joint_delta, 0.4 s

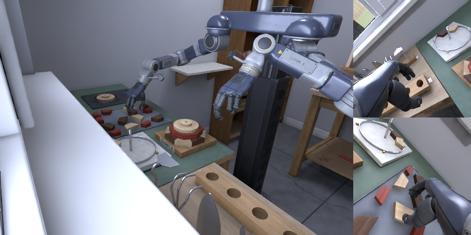R joints 85 64 -97 100 61 -50 4, 476 -335 70, 1 0 -100, 97 25 1, 50, tips 15 15 124, 24 79 125, 7 80 125, -10 41 66, -22 39 59. L joints 60 77 -74 130 56 -94 61, 409 188 233, 0 0 -100, -100 0 0, 52, tips 15 -14 124, 24 -80 125, 7 -80 125, -10 -40 66, -22 -39 60. Torso joints 569. Base. Camera 963 642 533, -55 -72 -42, -81 59 4

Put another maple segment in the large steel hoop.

R533503480482562524399501t500499500i500500500m500500500r500500500l500500500 L499502503499503498500499t500500500i500500500m500500500r500499500l500500501 T499 B500500500
